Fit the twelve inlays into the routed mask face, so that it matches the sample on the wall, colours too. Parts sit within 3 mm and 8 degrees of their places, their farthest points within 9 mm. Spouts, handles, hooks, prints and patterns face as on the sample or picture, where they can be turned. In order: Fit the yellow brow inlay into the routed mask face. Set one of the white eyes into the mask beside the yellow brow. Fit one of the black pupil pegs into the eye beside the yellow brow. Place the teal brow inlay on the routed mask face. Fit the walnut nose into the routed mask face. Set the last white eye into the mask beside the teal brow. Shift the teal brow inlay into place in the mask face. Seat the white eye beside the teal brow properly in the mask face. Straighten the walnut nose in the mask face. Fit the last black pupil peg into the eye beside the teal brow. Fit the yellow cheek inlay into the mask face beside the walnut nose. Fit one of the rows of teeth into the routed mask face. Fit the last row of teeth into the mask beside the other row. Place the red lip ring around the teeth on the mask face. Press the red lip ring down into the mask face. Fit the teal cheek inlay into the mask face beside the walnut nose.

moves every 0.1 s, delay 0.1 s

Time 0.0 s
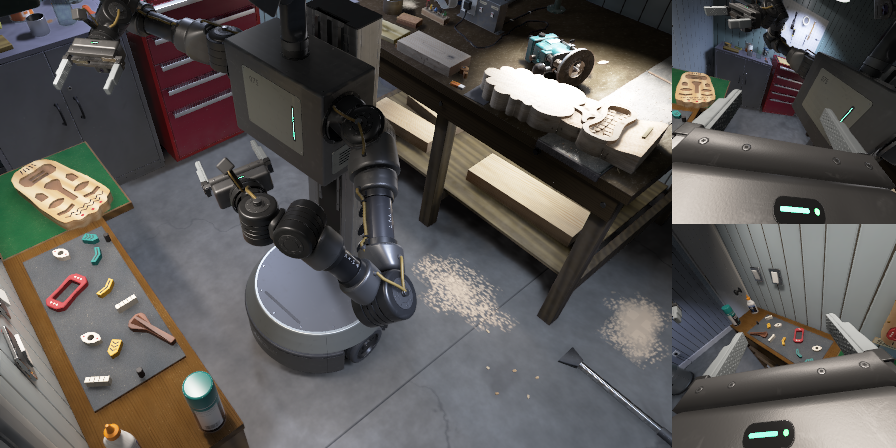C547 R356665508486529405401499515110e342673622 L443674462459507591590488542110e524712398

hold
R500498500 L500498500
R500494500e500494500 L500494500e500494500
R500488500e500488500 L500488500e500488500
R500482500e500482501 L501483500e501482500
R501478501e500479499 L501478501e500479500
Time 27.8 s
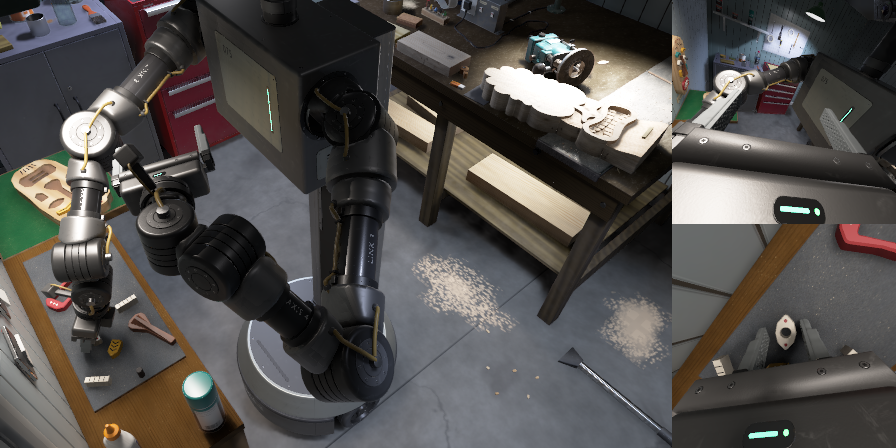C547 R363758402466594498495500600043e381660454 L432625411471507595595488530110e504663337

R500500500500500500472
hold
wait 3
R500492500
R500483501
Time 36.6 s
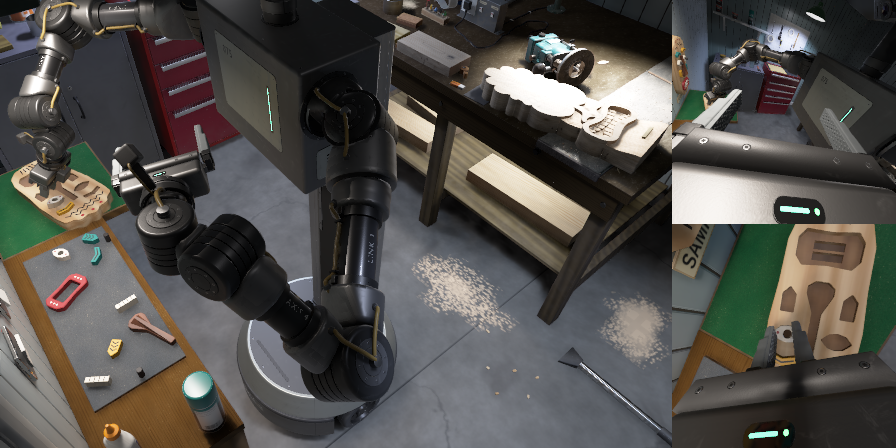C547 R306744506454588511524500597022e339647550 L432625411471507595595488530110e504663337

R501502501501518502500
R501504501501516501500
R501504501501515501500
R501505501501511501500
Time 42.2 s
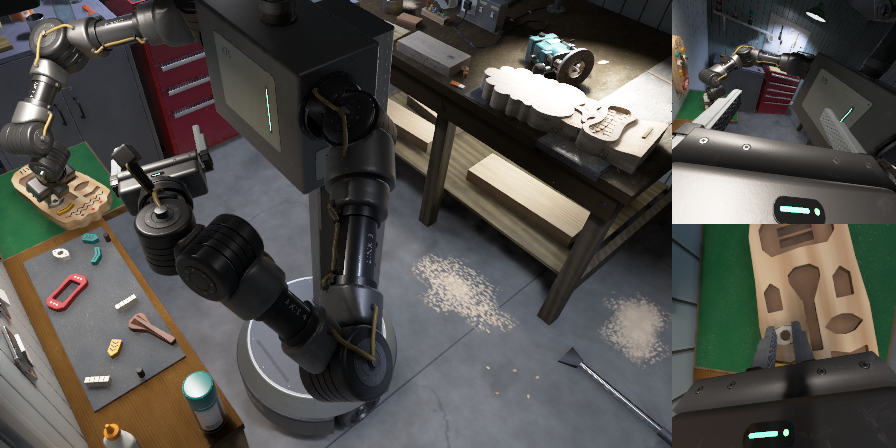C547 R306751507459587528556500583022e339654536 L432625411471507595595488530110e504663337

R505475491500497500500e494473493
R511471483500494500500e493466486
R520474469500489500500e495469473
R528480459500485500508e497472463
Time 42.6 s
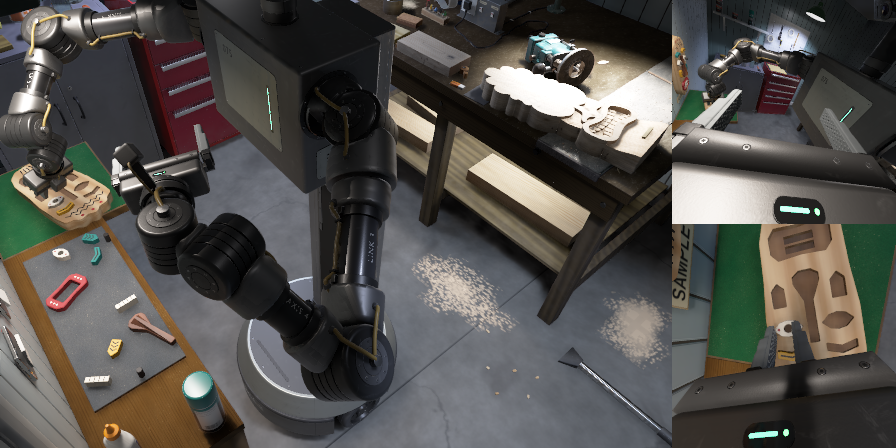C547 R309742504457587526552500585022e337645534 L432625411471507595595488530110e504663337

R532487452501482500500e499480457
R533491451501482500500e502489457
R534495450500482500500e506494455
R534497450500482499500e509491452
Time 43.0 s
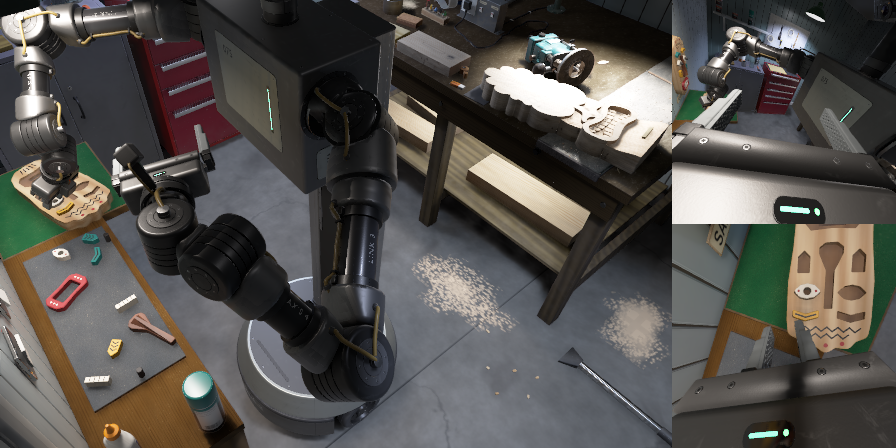C547 R321735486452586516532500595030e337637518 L432625411471507595595488530110e504663337

R534498449500481500500e511494452
R535498449500481500500e512498456
R535500450500481500500e515503459
R535499450500481500500
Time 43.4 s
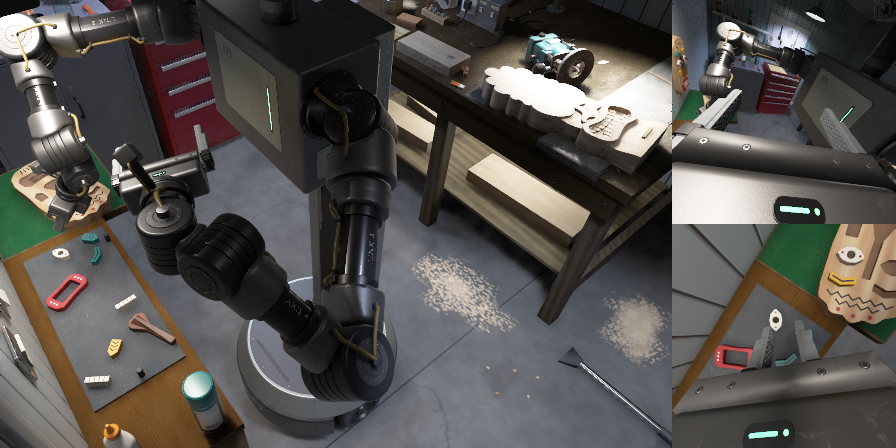C547 R334734466450586503506500600030e341635499 L432625411471507595595488530110e504663337

R535501450500481499500
R535500449500481499500
R535501450500482500500
R536501449499481500500e522502466
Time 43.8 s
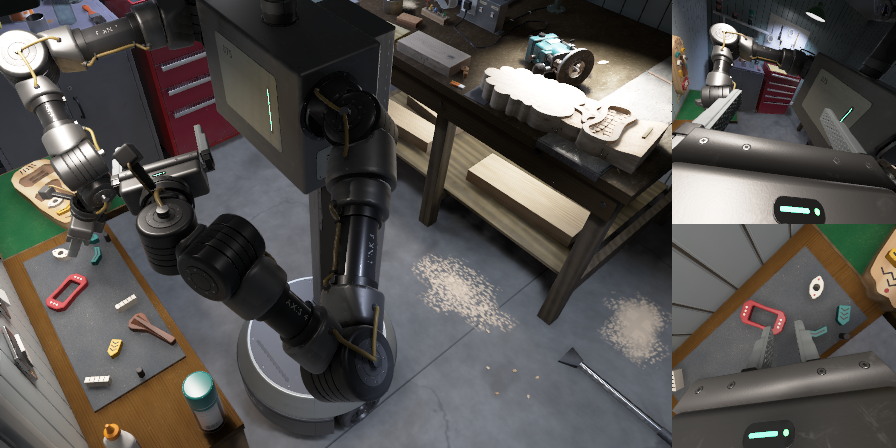C547 R348734446451587491480499598030e347637484 L432625411471507595595488530110e504663337

R535501450499482500500
R534501451500482500500
R534502454500482500500
R532502456499483500500e516509481
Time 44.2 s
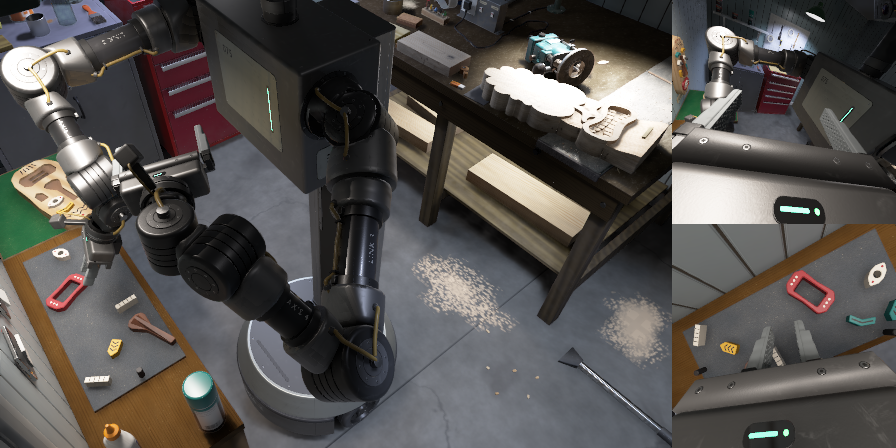C547 R361735427454587480459500591030e356638471 L432625411471507595595488530110e504663337

R530502458499484500500
R530503458500485500500
R530503459500485500500
R531504459500484500500
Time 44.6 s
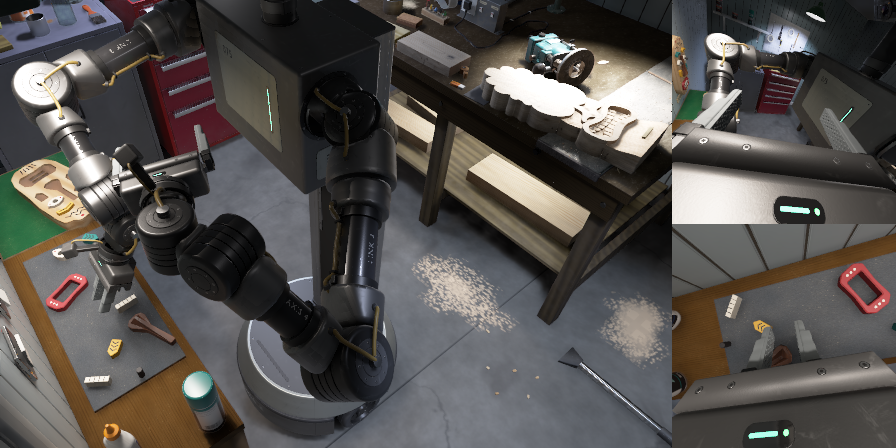C547 R375736408461587469437499578030e364641463 L432625411471507595595488530110e504663337

R531505458499483499500
R531507458499484499500
R527509463499486500500
R524512469500488500500e518517490
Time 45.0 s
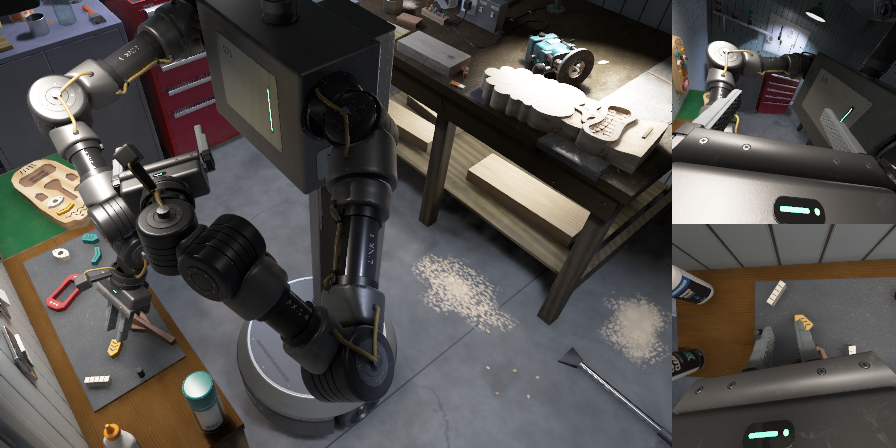C547 R387738391469587461421500562030e373643455 L432625411471507595595488530110e504663337

R516513478500491500500e512521496
R510513486499494500500e508519499
R504511493499497500500
R503508497
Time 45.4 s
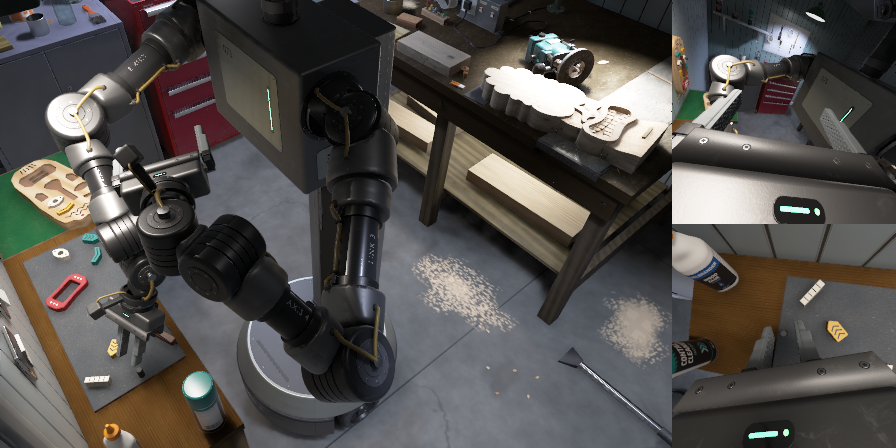C547 R395743381474587457414500551030e379650452 L432625411471507595595488530110e504663337

hold
R501501500
hold
hold
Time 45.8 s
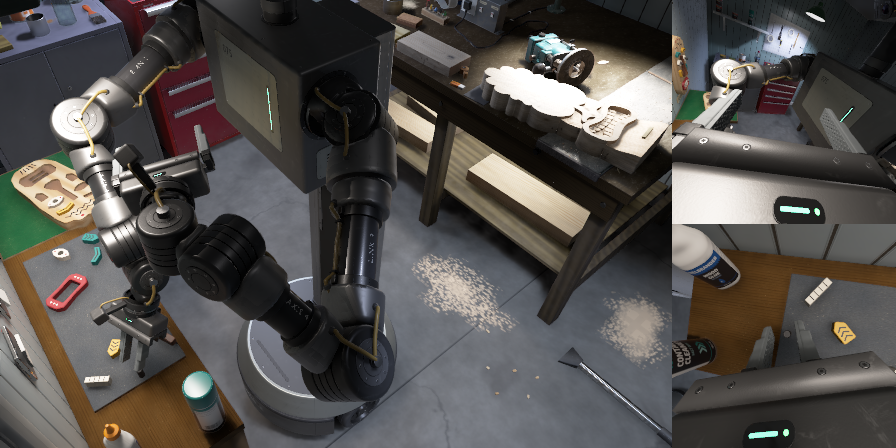C547 R396745380475587457413500550030e380652452 L432625411471507595595488530110e504663337

hold
hold
R500505500
R501510500e501512503
R501515500e502519504
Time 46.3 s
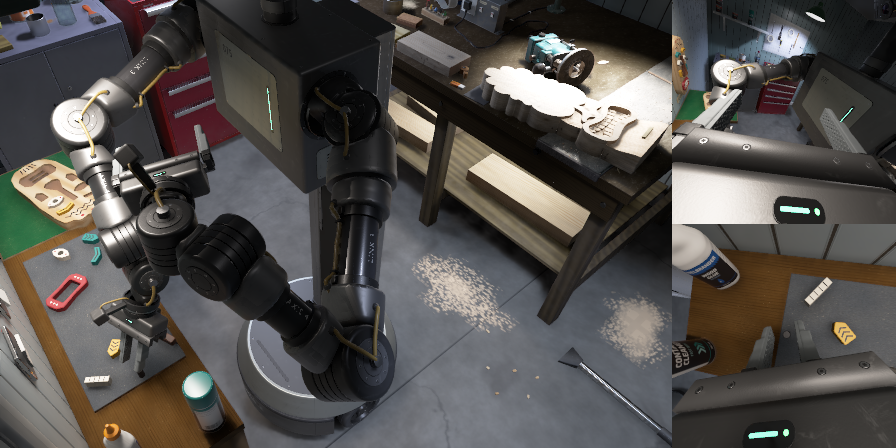C547 R395746380475587457413500550030e380652452 L432625411471507595595488530110e504663337

R501516500e503518504
R501515500
R501512500
R500509500
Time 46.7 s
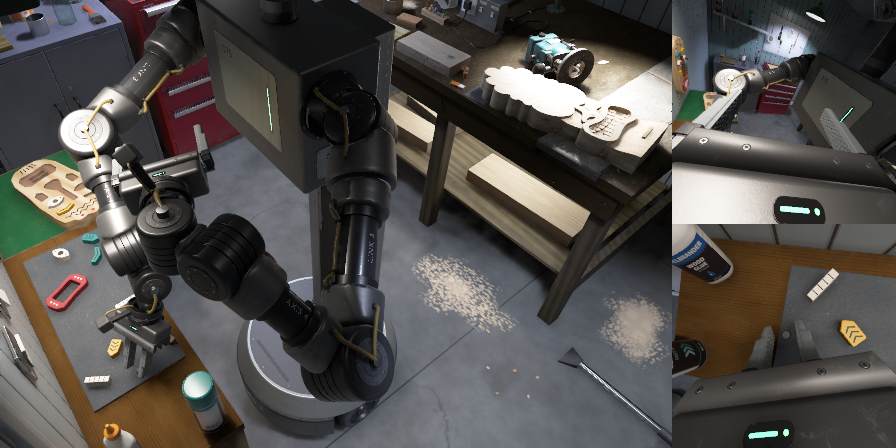C547 R396752380475587457413500550030e381659453 L432625411471507595595488530110e504663337

R500506500
R500503500
hold
hold
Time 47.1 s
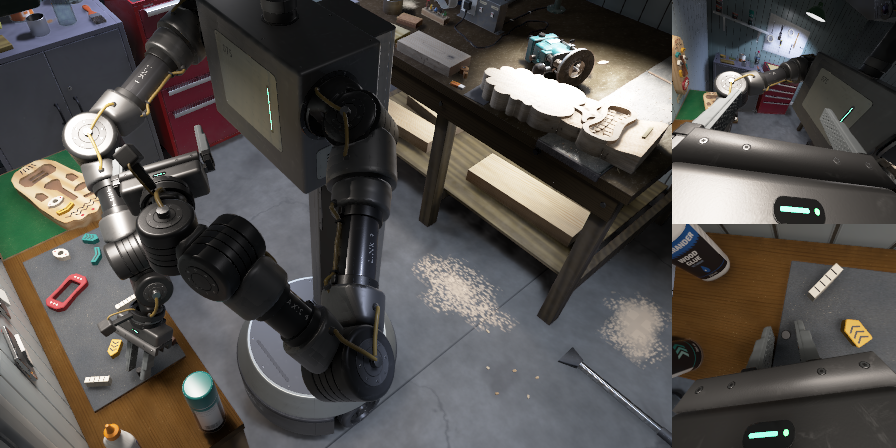C547 R396755380475587457413500550030e382661454 L432625411471507595595488530110e504663337

R500500500500500500470
hold
hold
hold
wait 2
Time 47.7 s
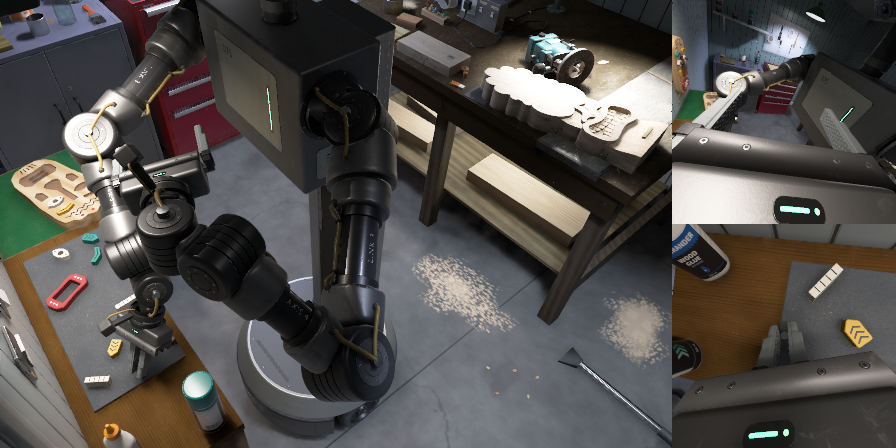C547 R396755380475587457413500550012e382661454 L432625411471507595595488530110e504663337

hold
hold
R500492501
R499483501
R497472504500501500500
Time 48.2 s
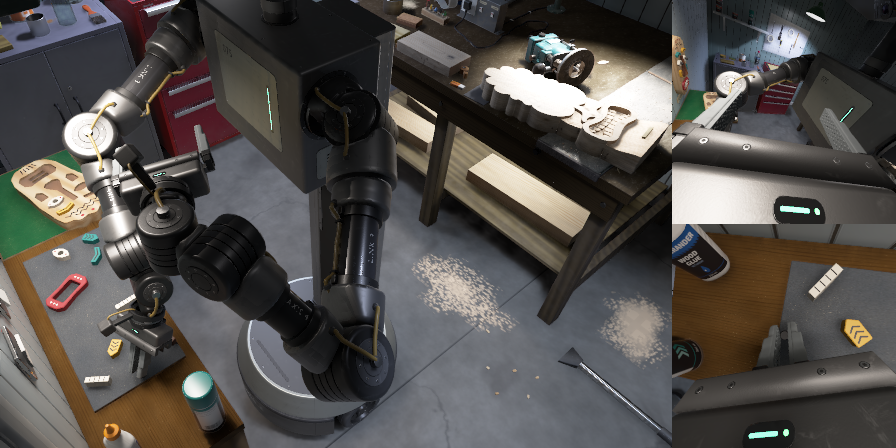C547 R396754380475587457413500550012e382661454 L432625411471507595595488530110e504663337

R493466510500502500500
R484466522500504500500
R475470534500506500500
R469478543501508500500
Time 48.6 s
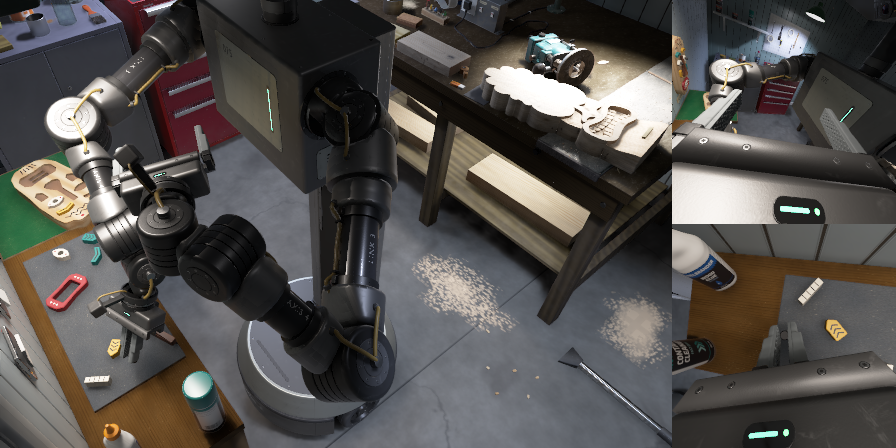C547 R393741384474586457415500552012e375653456 L433625411471507595595488530110e504663337

R466484546501508500500e466485528
R465489548500509500500e467488531
R465492549500509500500e468490534
R465495549501509500500
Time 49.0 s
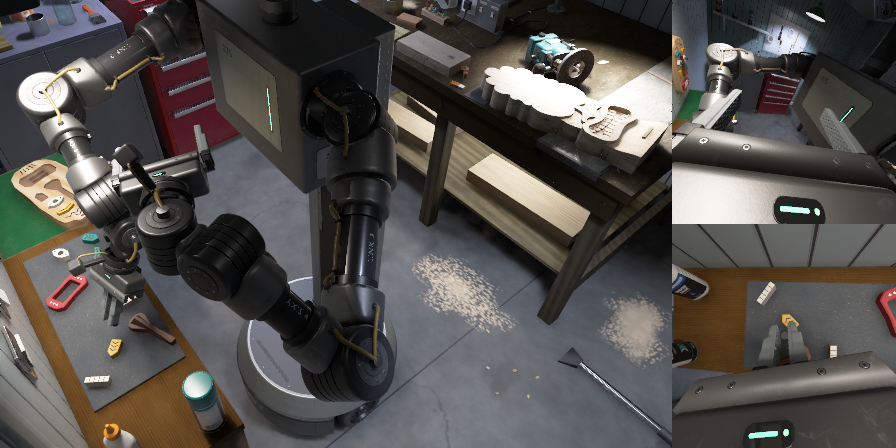C547 R380734401469586460421500561012e361647467 L432625411471507595595488530110e504663337

R465496548501509500500
R465497548500509500500
R465497548500509500500
R466497549500509500500
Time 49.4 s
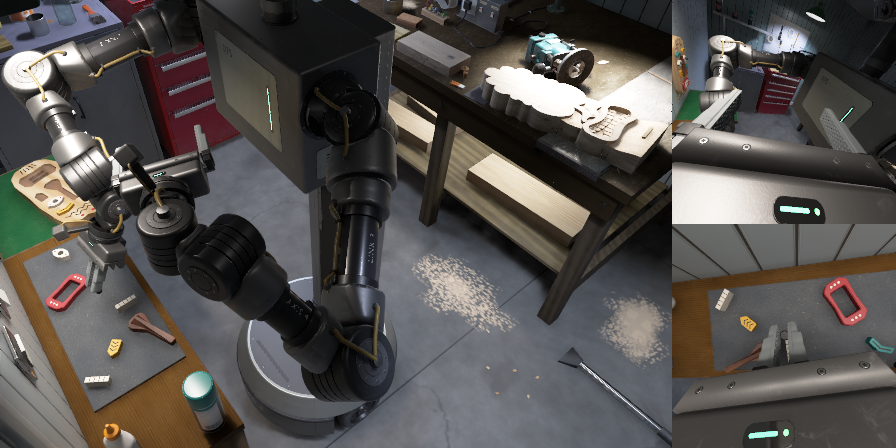C547 R366732421465586464429500571012e349644482 L432625411470507595595488530110e504663337

R466498548501508500500e481492543
R466498548501508500500e482492546
R466499548500509500500e484495550
R465499549500509500500e487497554
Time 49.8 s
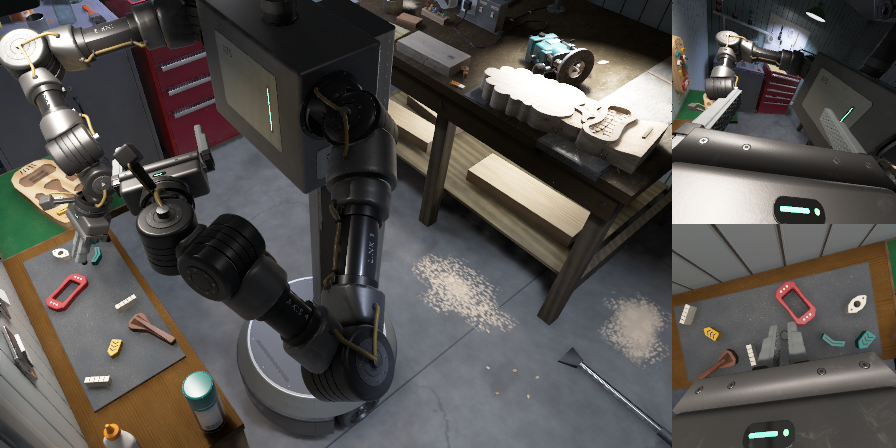C547 R352731440461587469438500578012e341642501 L432625411471507595595488530110e504663337

R466500548500509500500e490496553
R465500549500509500500e493496556
R466500548500509500500e495495556
R468500545500508500500
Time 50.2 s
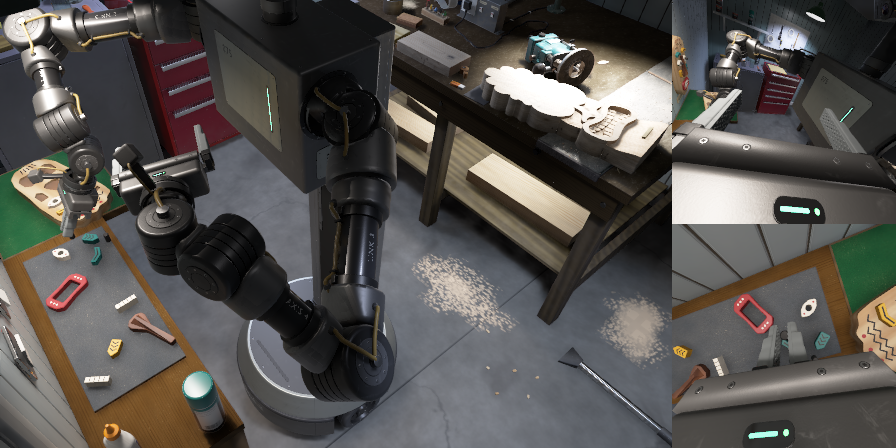C547 R339731460457587474448500586012e336640523 L432625411471507595595488530110e504663337

R470501542500507500500
R471503542500507500500
R472503541500507500500
R472504541500508500500
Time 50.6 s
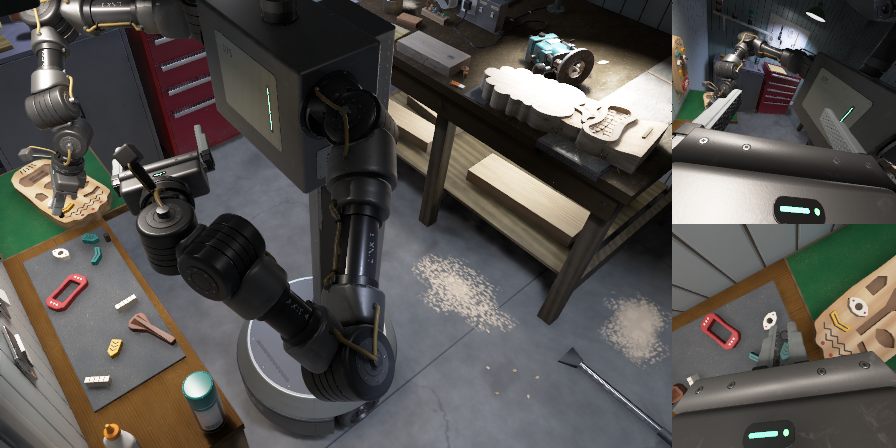C547 R326731477455587479458500591012e337639543 L432625411471507595595488530110e504663337

R472506540500507500500
R472509540500507500500e510500534
R472512539500507501500e509500529
R477516532500506501500
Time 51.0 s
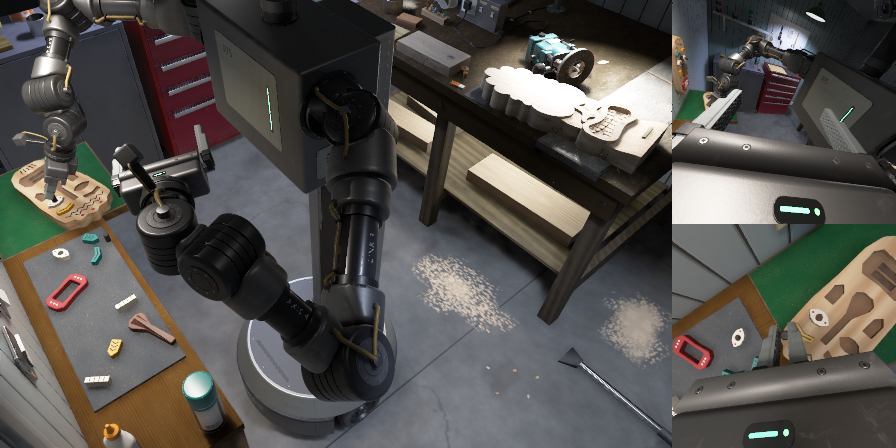C547 R315734494453587484467500594012e341640559 L432625411471507595595488530110e504663337

R483520525500505500500
R489520516
R494518509500501500500
R498513504
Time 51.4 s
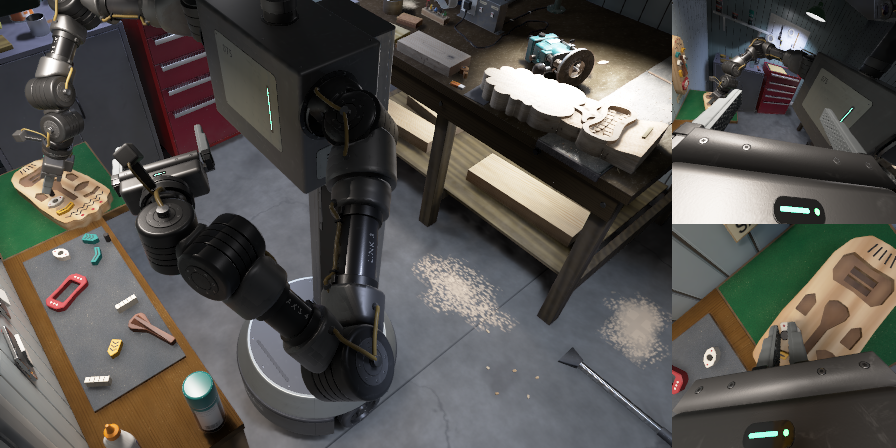C547 R307741504452587487474500596012e343642565 L432625411471507595595488530110e504663337

R499508501
R500503500
hold
R501500500
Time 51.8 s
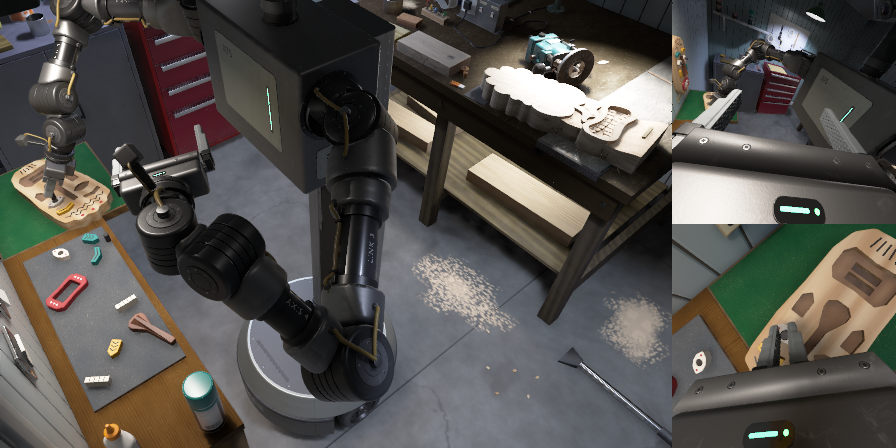C547 R306745505452587487474500596012e343644565 L432625411471507595595488530110e504663337

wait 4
R500501500
R499502499
R499504499
R500505499
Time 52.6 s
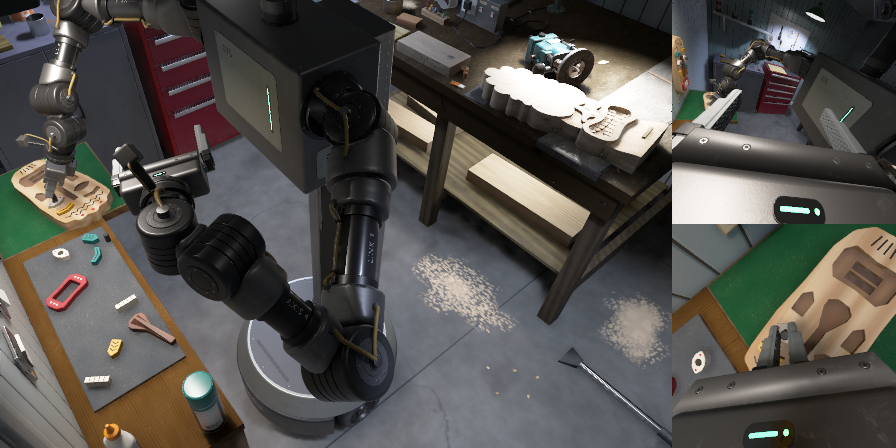C547 R306746505452587487474500596012e343645564 L432625411471507595595488530110e504663337

R500505500
R500505500
R500506500
R500508500
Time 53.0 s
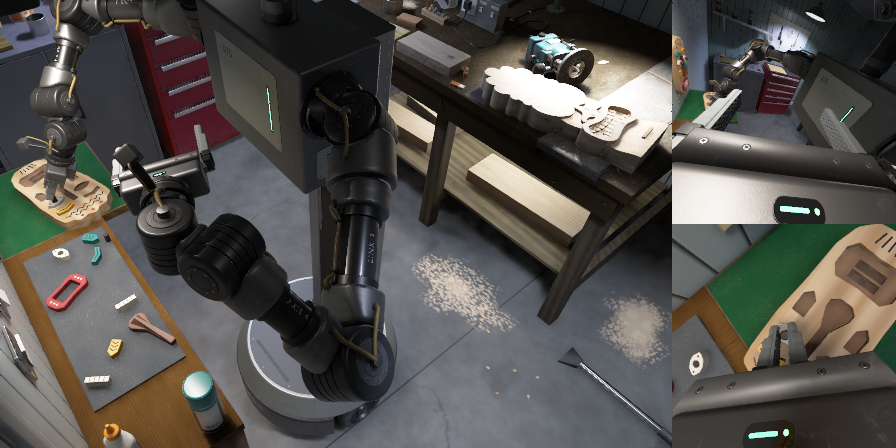C547 R306747505452587487474500596012e343646564 L432625411471507595595488530110e504663337

R500509500
R500510501
R501511500
R501511500
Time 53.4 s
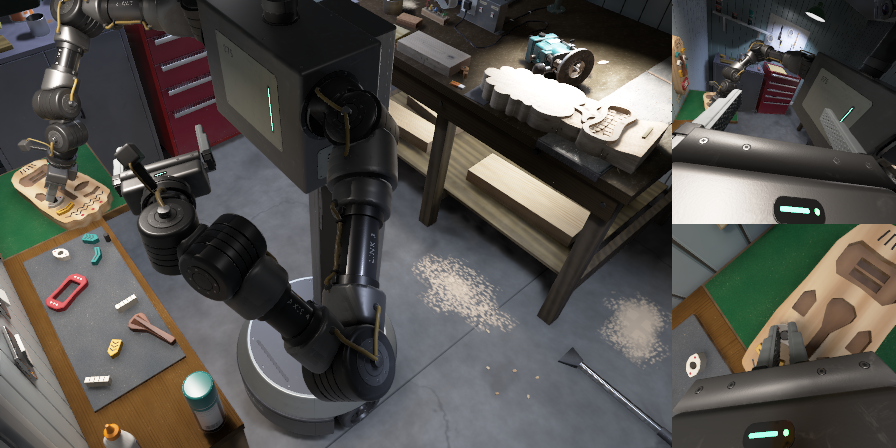C547 R306749505451586487474500597012e343647563 L433625411471507595595488530110e504663337

R501511500
hold
hold
hold
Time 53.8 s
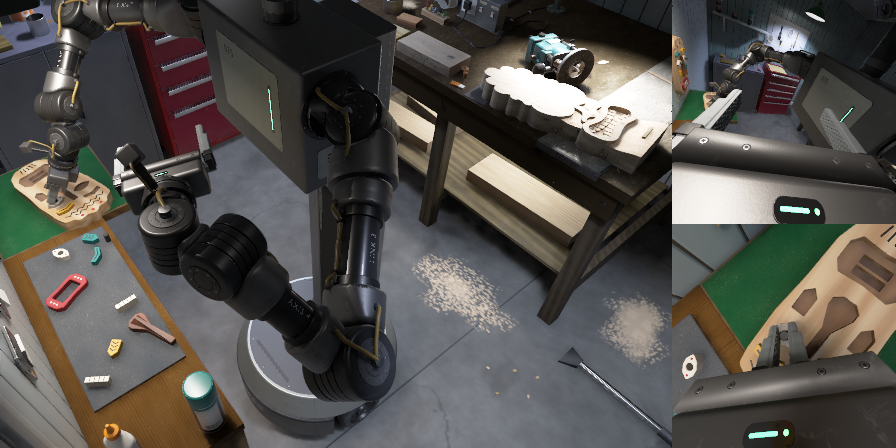C547 R306750505451586487474500597013e343648563 L433625411471507595595488530110e504663337

R501503500500500499510
R501500500
hold
R500498500500500499500
R501493500
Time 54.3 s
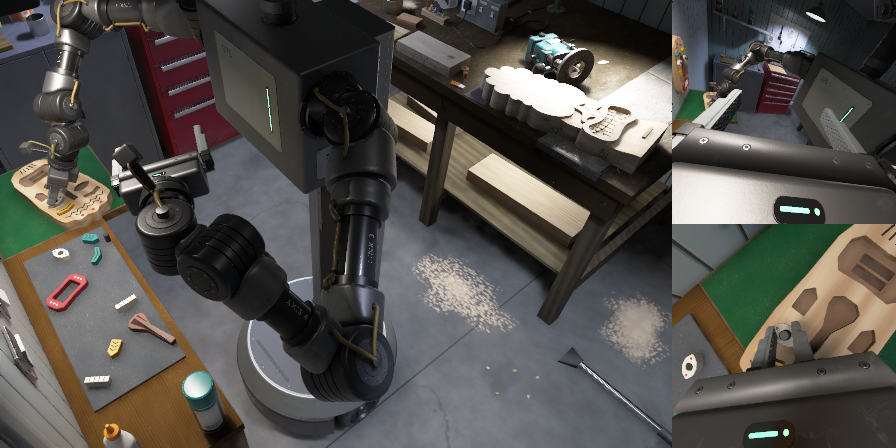C547 R306751505451586487474500597022e343648563 L432625411471507595595488530110e504663337

R500487500
R500480500500502500500
R499476500500503500500
R500486500500504500500
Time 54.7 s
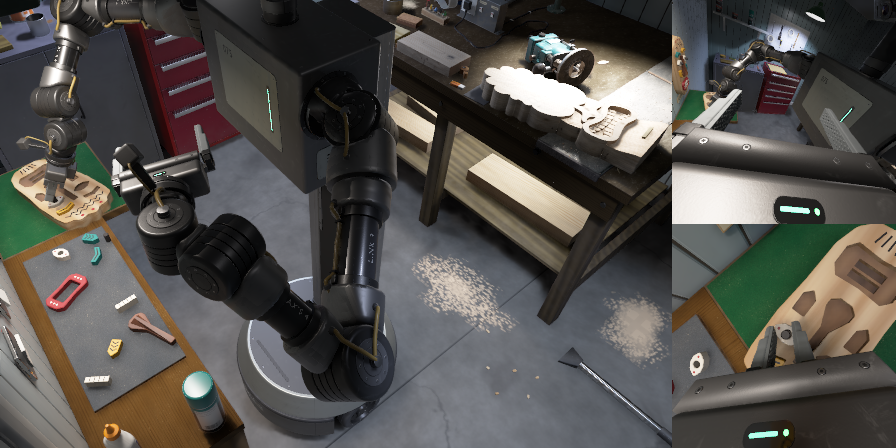C547 R306746505452587487475500597022e343645564 L432625411471507595595488530110e504663337

R500499500500505500478
R500507500e497501491
R499507500
R499505500
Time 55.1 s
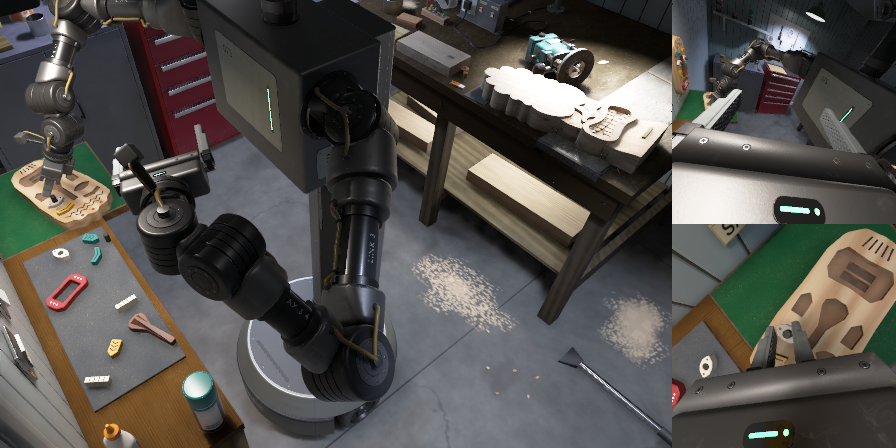C547 R306743505451587490480500598022e343644563 L432625411471507595595488530110e504663337

R501505500500501500500
R501503500
hold
hold
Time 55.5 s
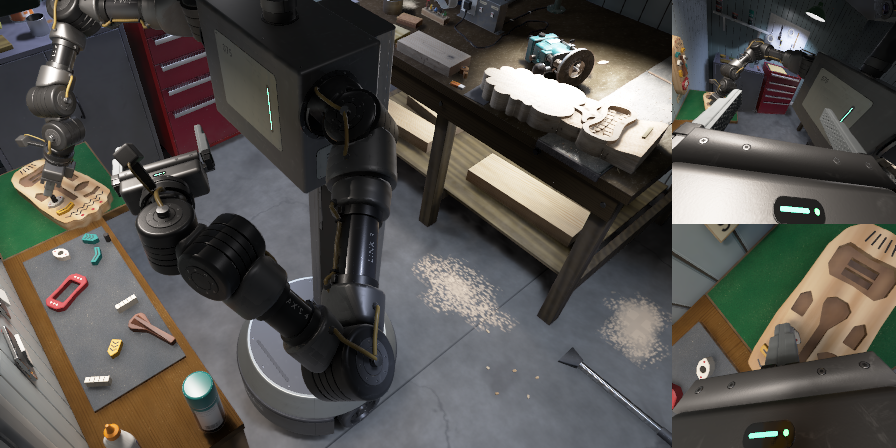C547 R306745505451587490481500598000e342645562 L432625411471507595595488530110e504663337

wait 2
R500501500
R500503500
R500505500
R500505500
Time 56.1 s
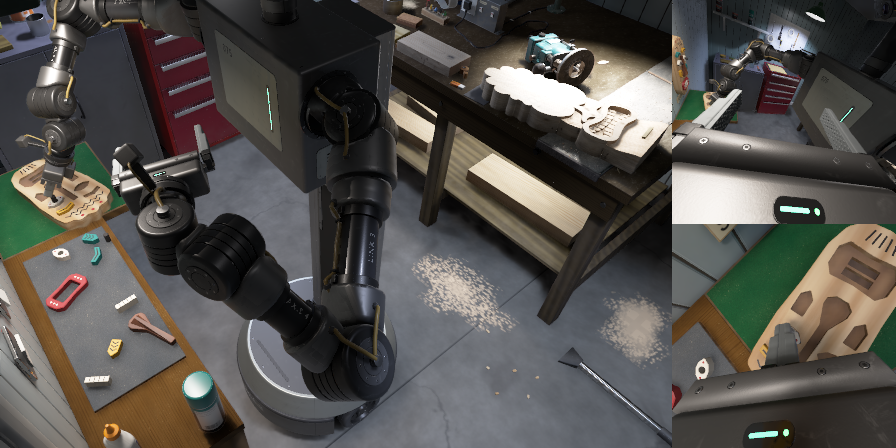C547 R306746505451587491481500598000e342645562 L432625411471507595595488530110e504663337

R500506500
R500507500
R500509500
R500510501
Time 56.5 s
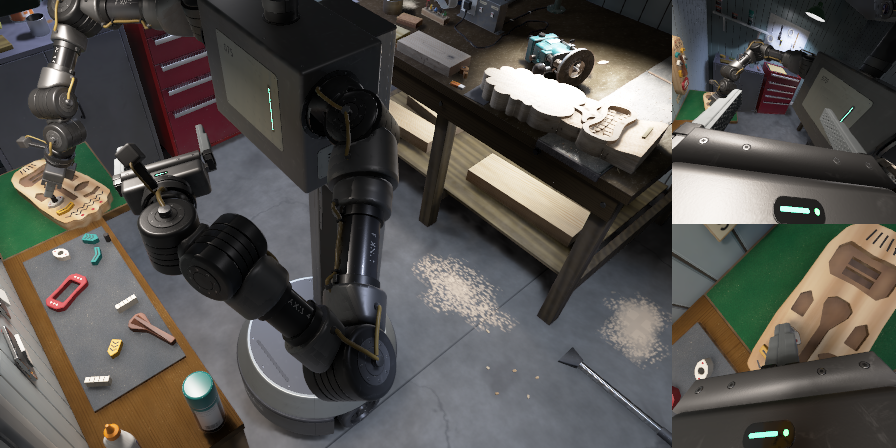C547 R306746505450586490481500598000e342645561 L433625411471507595595488530110e504663337

R500511501
R501511501
R501511501
R501511501
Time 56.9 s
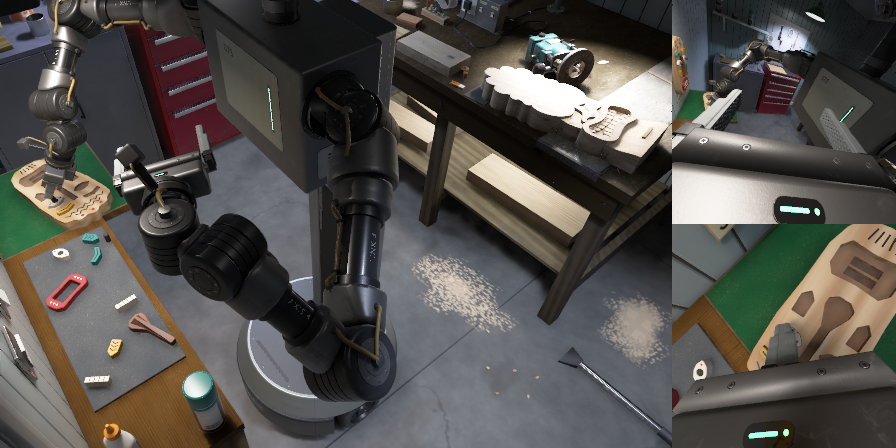C547 R306747505450586490481500598000e342646561 L433625411471507595595488530110e504663337

R501512501
R501512501
R501511501
hold
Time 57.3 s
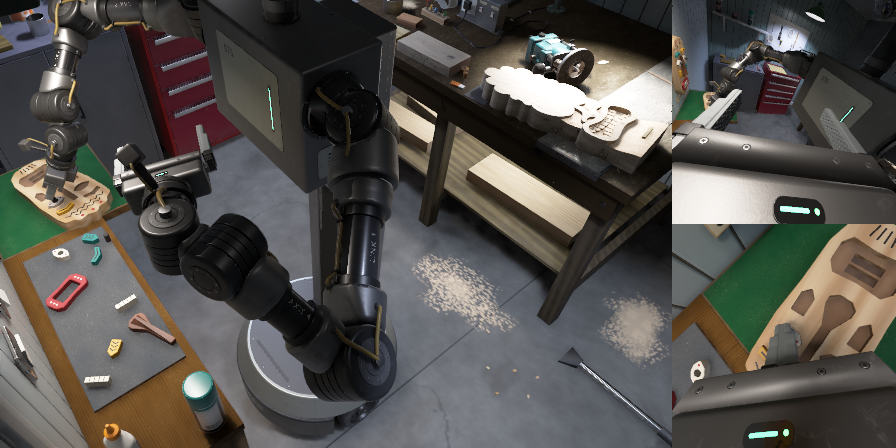C547 R306748505449586491482500598000e342647561 L433625411471507595595488530110e504663337

hold
R501504501
R501499501
R500498501
R500497501
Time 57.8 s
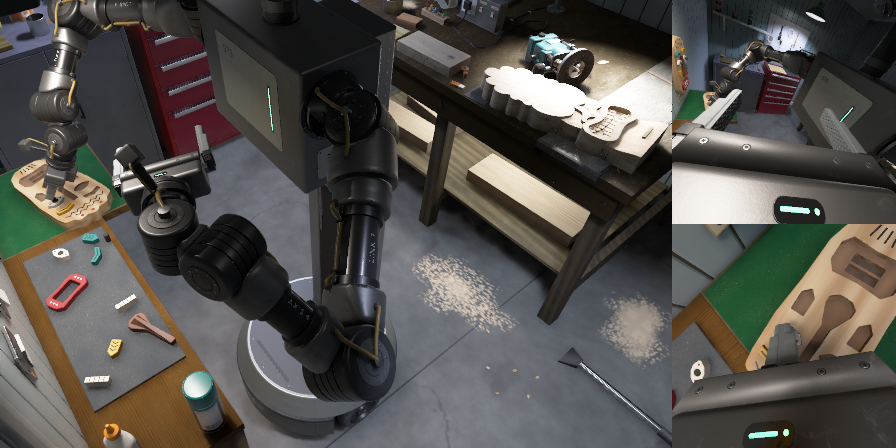C547 R306748505450586491481500598000e342647561 L432625411470507595595488530110e504663337

R501491500
R502483499500499500500
R504473495500496500500
R507467490500493499500
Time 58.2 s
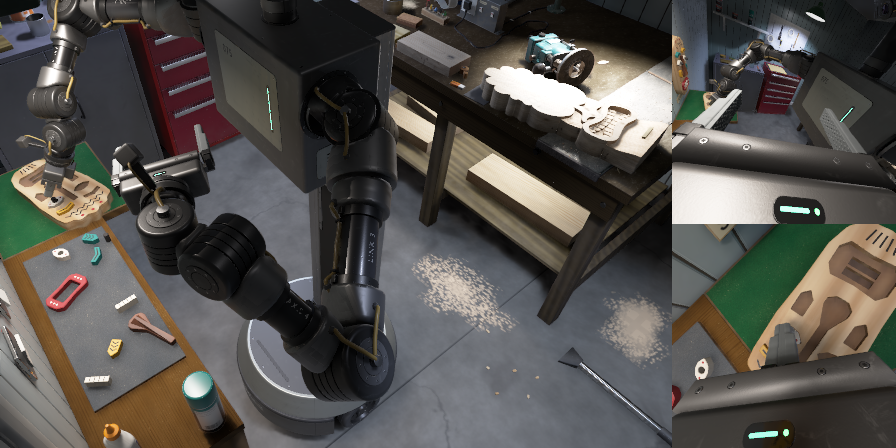C547 R306746505451587490481500598000e343645562 L432625411471507595595488530110e504663337

R514471483500488499500
R520481477501483499529
R523490473501480499500e498494495
R523495472501479499500e497495492
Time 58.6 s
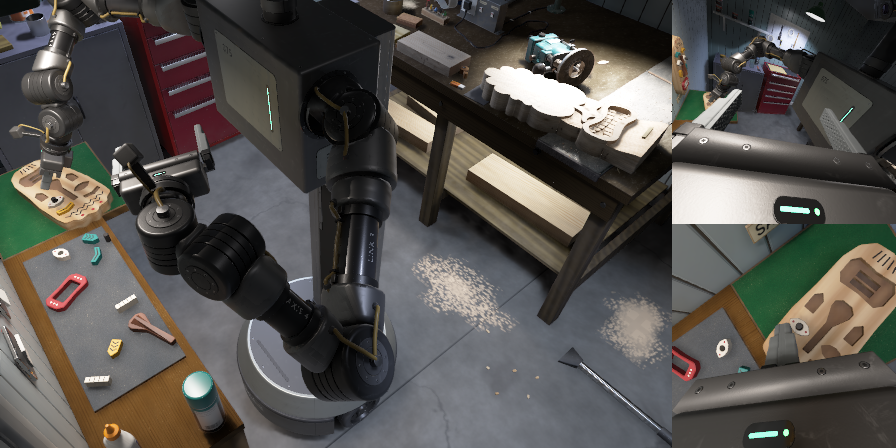C547 R311734499454587483466500594001e343640565 L432625411471507595595488530110e504663337

R523499472500479499500
R524501472500479499500
R524502473500480499500
R524502473501480499500
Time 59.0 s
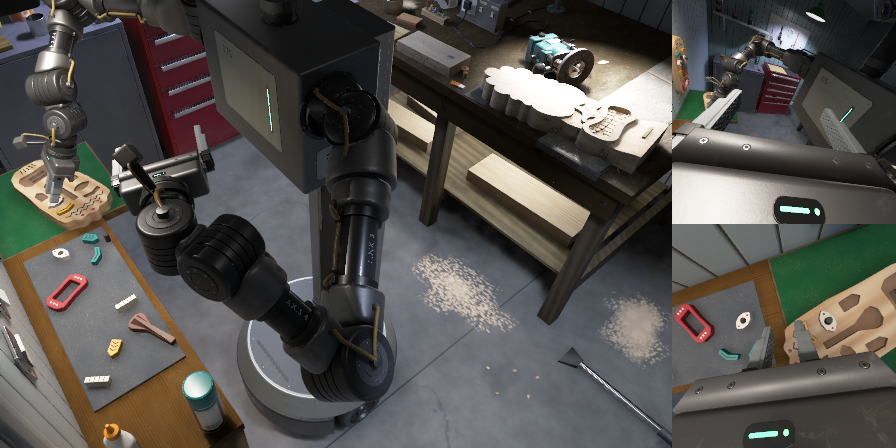C547 R320733488461588472440500580029e342639562 L432625411471507595595488530110e504663337

R523503475501481499500
R521504477501482499500
R520505478500482499500
R519505478500483499500
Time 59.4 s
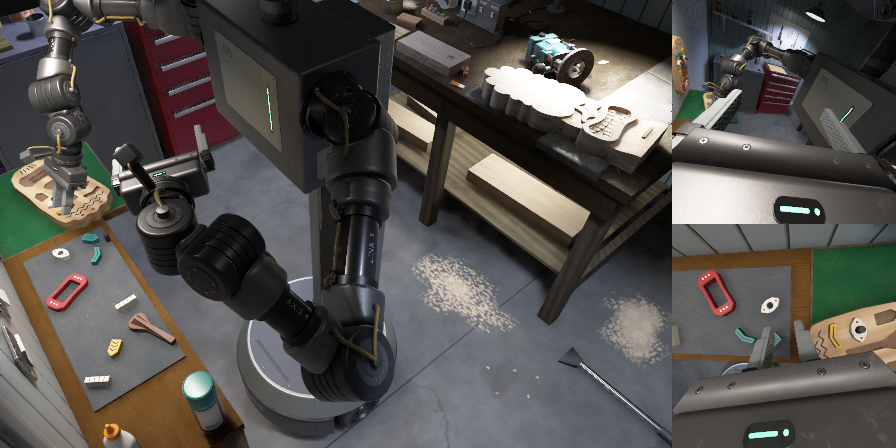C547 R330734477471589464421499562029e340640557 L432625411471507595595488530110e504663337

R521506478501483499500e495502482
R521507478501483499500e495501479
R521509478501483500500
R521511478501482500500
